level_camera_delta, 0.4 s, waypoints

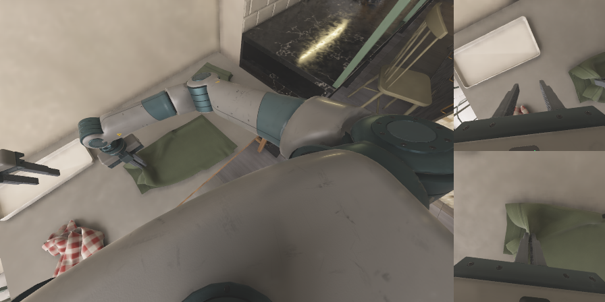R -371 629 228, 0 100 0, 74 0 67, 6. L -635 519 142, -6 99 12, 89 0 46, 56. Base. Head -28 65. Camera 687, 0 91 42, 100 0 0

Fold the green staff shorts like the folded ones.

R493532492500500501501 L500500500 B500500500
